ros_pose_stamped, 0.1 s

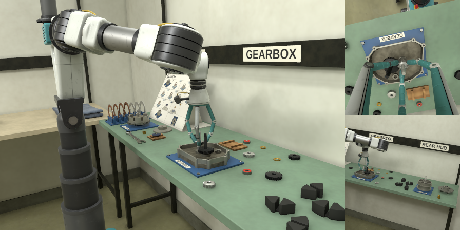R 423 -254 71, 1 3 -100, 65 76 3, 26, tips 0 -19 199, 18 11 199, -17 8 199. Base. Camera -118 -1145 416, 43 88 -22, 89 -45 -6
pose: {position: {x: 0.4228, y: -0.2542, z: 0.0711}, orientation: {x: 0.344, y: 0.939, z: 0.015, w: 0.001}}
gripper: {position: 0.0263}
thumb: {thumb_x: 0.0000, thumb_y: -0.0188, thumb_z: 0.1990}
index: {index_x: 0.0178, index_y: 0.0110, index_z: 0.1993}
middle: {middle_x: -0.0172, middle_y: 0.0082, middle_z: 0.1991}
base: {forward: 0.0000, left: 0.0000, turn_left: 0.000}

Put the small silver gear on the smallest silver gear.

pose: {position: {x: 0.4227, y: -0.2540, z: 0.0658}, orientation: {x: 0.344, y: 0.939, z: 0.016, w: 0.002}}
gripper: {position: 0.0113}
thumb: {thumb_x: 0.0000, thumb_y: -0.0078, thumb_z: 0.1957}
index: {index_x: 0.0021, index_y: 0.0015, index_z: 0.1933}
middle: {middle_x: -0.0020, middle_y: 0.0000, middle_z: 0.1935}
base: {forward: 0.0000, left: 0.0001, turn_left: 0.000}
